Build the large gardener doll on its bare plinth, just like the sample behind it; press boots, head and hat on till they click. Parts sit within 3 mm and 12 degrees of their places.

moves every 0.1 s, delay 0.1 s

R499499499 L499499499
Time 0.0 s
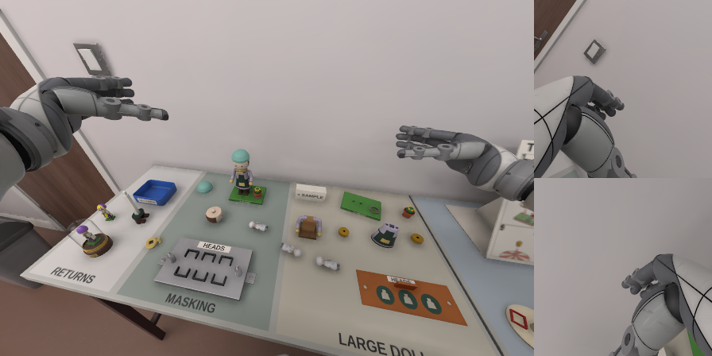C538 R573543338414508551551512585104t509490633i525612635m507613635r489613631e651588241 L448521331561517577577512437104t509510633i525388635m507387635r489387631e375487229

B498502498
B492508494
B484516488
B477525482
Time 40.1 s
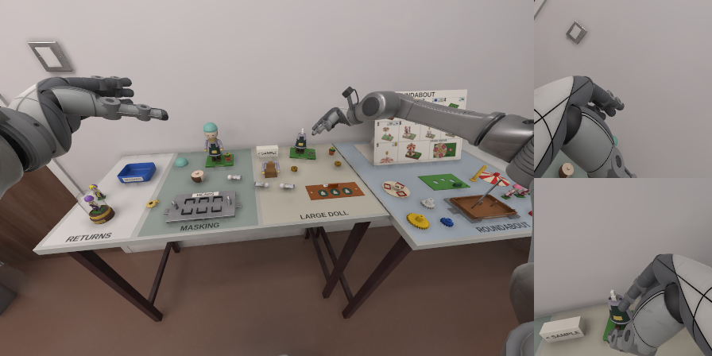C538 R545575419430570513519501598013t515529634i516571635m507547580r489544571e625540315 L448521330561517577577512437104t509510633i525388635m507387635r489387631e375487228

R460530475500483495500i500502500r500500501e490518511
R464528477500484496500r500501500e489515511
R469523481500487496500e490515510
R475519485500490497500e489513509
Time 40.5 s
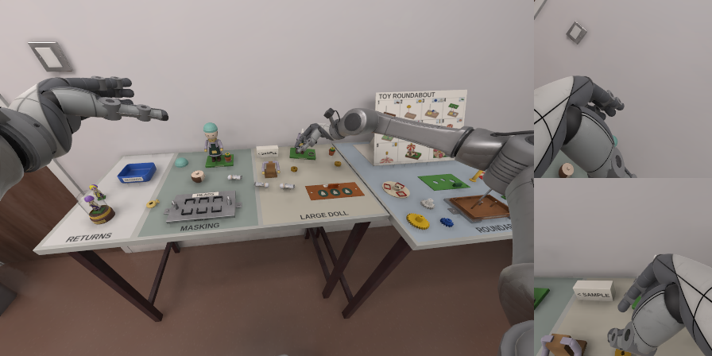C538 R530588409434575498497500600014t515529634i517571635m507547580r489543571e622547319 L448521330561517577577512437104t509510633i525388635m507387635r489387631e375487228

R481514488500492498500
R489507492500495499500
hold
hold
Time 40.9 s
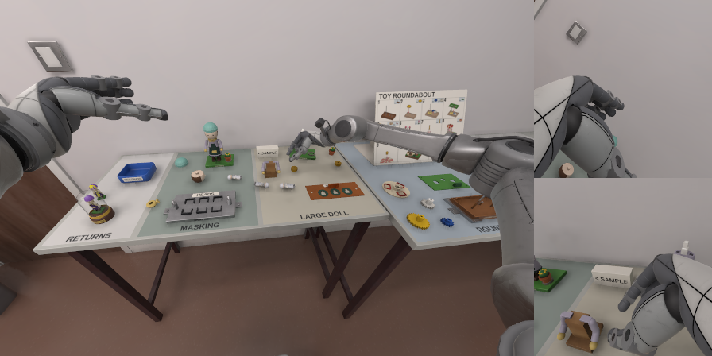C538 R523593404437577492487500599014t515529634i517572635m507547580r489544571e619550321 L448521330561517577577512437104t509510633i525388635m507387635r489387631e375487228

hold
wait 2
R489505498
R478511497501500499500
R474513496
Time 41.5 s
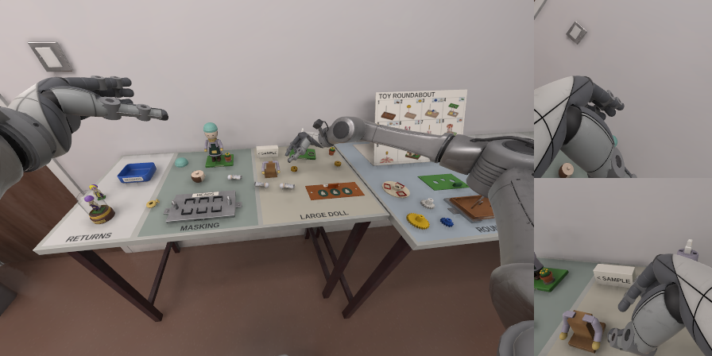C538 R521595404437577491487500599014t515529634i517572635m507547580r489544571e619551322 L448521330561517577577512437104t509510633i525388635m507387635r489387631e374487228

R478509497
R484506497
R488504497
R493502498
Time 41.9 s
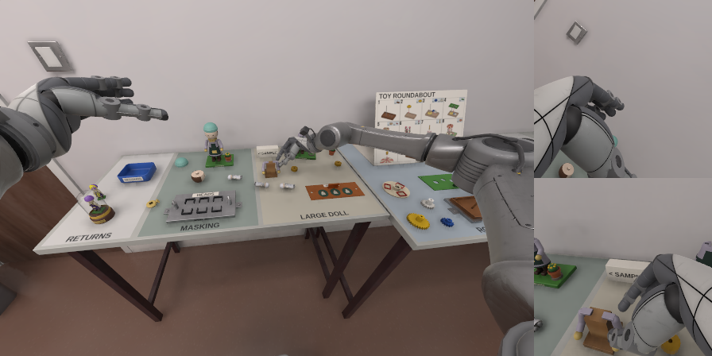C538 R513599403437578492487500599014t515529634i517572635m507547580r489544571e614551325 L448521330561517577577512437104t509510633i525388635m507387635r489387631e375487228

R497500499
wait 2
Rt500501500i499499500
Rt501505500i500496500
hold
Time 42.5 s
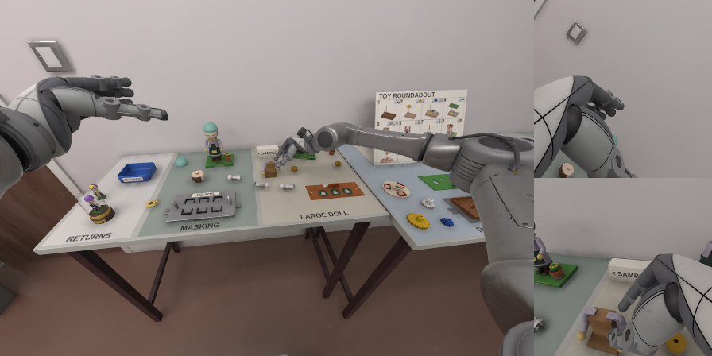C538 R511599403437578492487500599013t515529634i516571635m507547580r489544571e612551326 L448521330561517577577512437104t509510633i525388635m507387635r489387631e375487228

Ri501495500
Rt500503500i500495500
Rt500503500
Rt500503500i500495500
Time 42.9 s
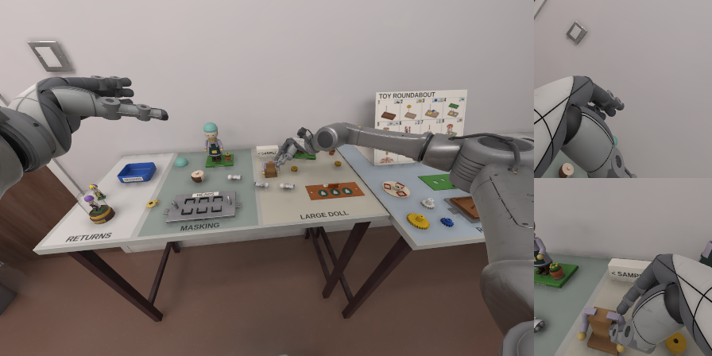C538 R511599403437578492487500599005t516535634i517565635m507547580r489544571e613551326 L448521330561517577577512437104t509510633i525388635m507387635r489387631e375487228

Rt501504500i501495500
Ri501495500
Rt500504500i500499500
Rt500503499i501495498
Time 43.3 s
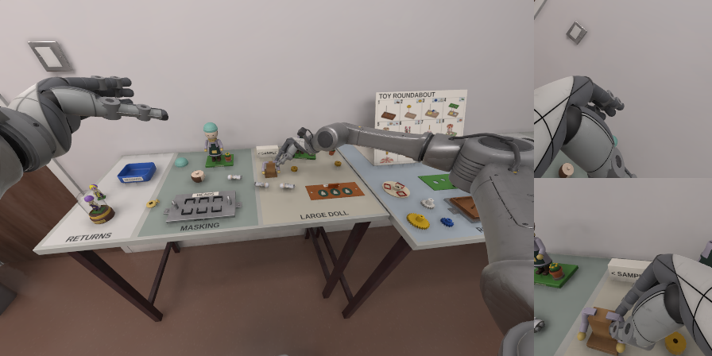C538 R511599403437578492487500599001t516537634i517562636m507547580r489544571e612551326 L448521330561517577577512437104t509510633i525388635m507387635r489387631e375487228

Rt500508497i501490496m500500497r500500497
Rt501511496i502486495
Rt500508497i501491497m500500496r500500497
R500498499t500504499i501495499m500500497r500500497
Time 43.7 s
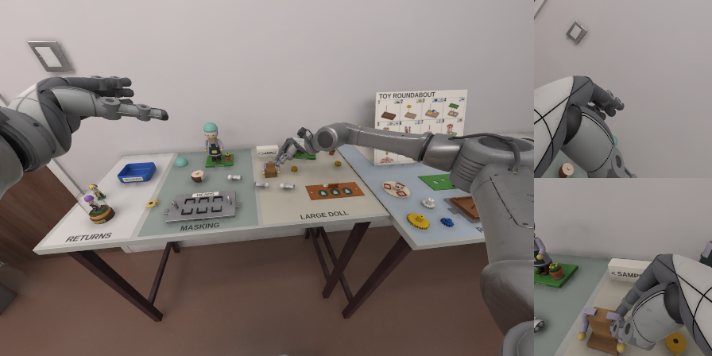C538 R511599403437578492487500599000t517539634i517561635m507547577r489544569e613551326 L448521330561517577577512437104t509510633i525388635m507387635r489387631e375487228

R500494499t500504499m500500497r500500497
R501490499t500504499m500500497r500500497
R504487499t500504499m500500497r500501497
R508485500500501500500
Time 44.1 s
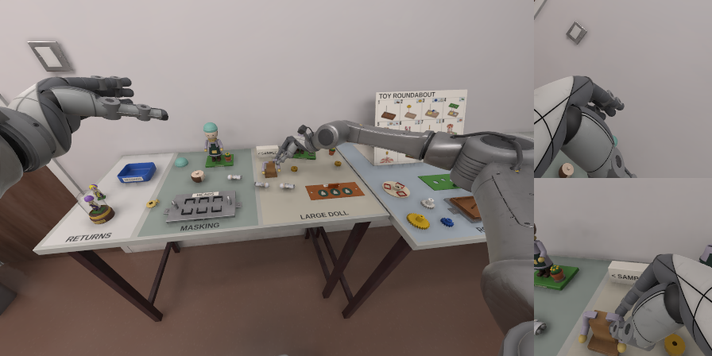C538 R512597403437577492487500599000t516538634i518561636m507547574r489544565e613550326 L448521330561517577577512437104t509510633i525388635m507387635r489387631e375487228

R514481503
R518478508500502499500
R521472514500503499500
R525466521500504499500
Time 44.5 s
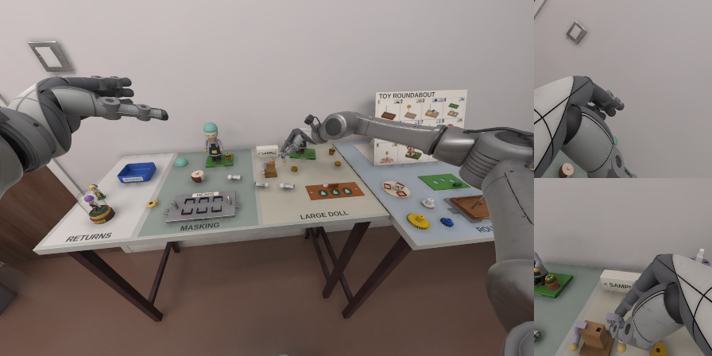C538 R517590406438578493490500599000t516538634i518561636m507547572r489545564e615547324 L448521330561517577577512437104t509510633i525388635m507387635r489387631e375487228

R529466526500505499500
R533471529500506498500
R537479533501507498500
R539488535501508498500
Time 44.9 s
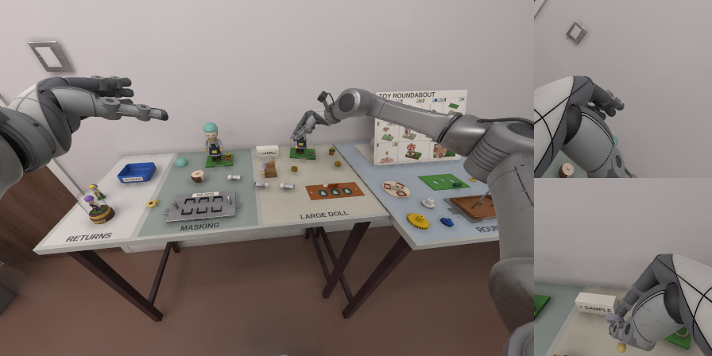C538 R530577417439579498497500600000t516538634i518561636m507547572r489545564e615544324 L448521330561517577577512437104t509510633i525388635m507387635r489387631e375487228

R540499535500508499500t501507498i501494498m500501499
R539505534500508498500t501508497i501493497m500501498r500501499
R535510531500507498500t501509497i501491497m500501497r500501498
R528510526501506498500t501510497i501490496
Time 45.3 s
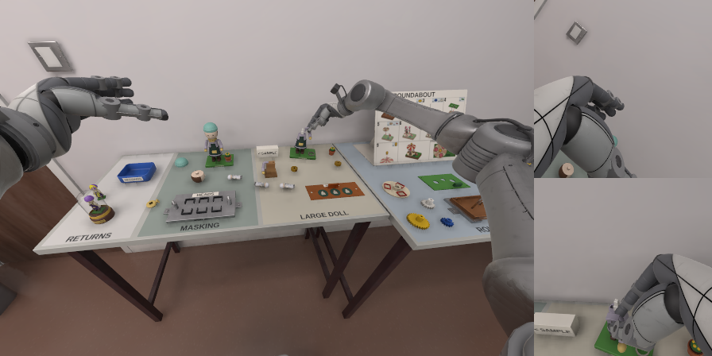C538 R546577432440580504507501600000t517538634i518561635m507548571r489545563e612545326 L448521330561517577577512437104t509510633i525388635m507387635r489387631e375487228

R522510520501505499500t501511497i501489496m500501498r500501498
R517508515501504499500t501512497i502489496m500500498
R509505507t501512496
R503502502t501510497i501491497
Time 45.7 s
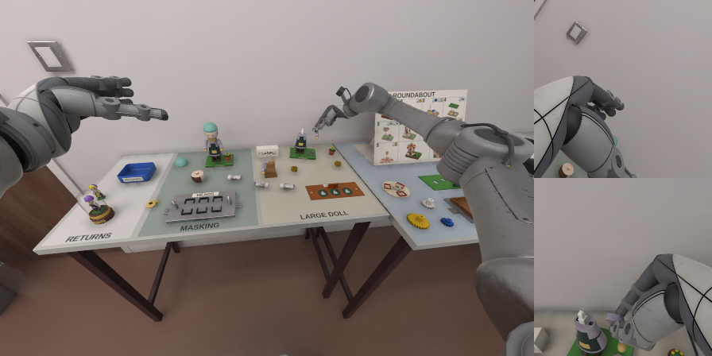C538 R555581441442581507513500599000t517538634i517560635m507549568r489547561e608549329 L448521330561517577577512437104t509510633i525388635m507387635r489387631e375487228

Rt501506498i501495498
Rt501504499i501496499m500500501r500499501
R498499498500501500500m500500502
R491499498499503500500r500499502
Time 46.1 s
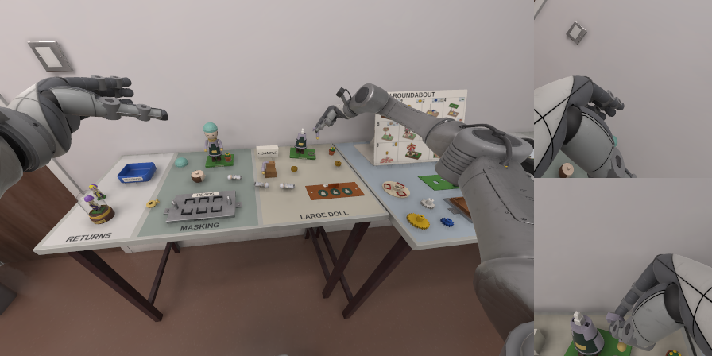C538 R555581441442581508513500599000t517538634i518561636m507548568r489546561e607549329 L448521330561517577577512437104t509510633i525388635m507387635r489387631e375487228

R483499497498506500500m500500502e494487503
R479500497498507500500e493485503
R483500497498507500500e492490505
R489503498498505500500
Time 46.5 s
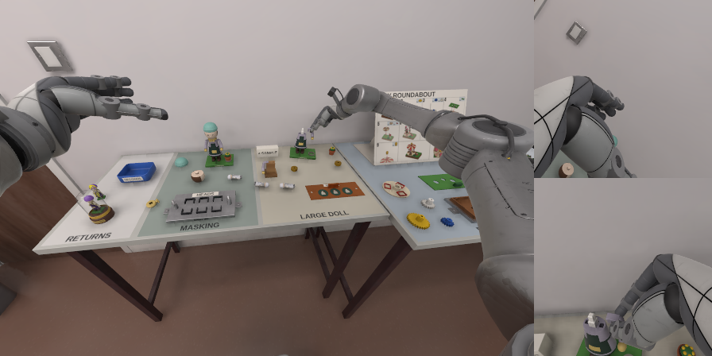C538 R549582441443581511521502598000t517538634i518561636m507548571r489545563e606545330 L448520330561517577577512437104t509510633i525388635m507387635r489387631e375487227

R493504498
R497504498
R499502498
hold
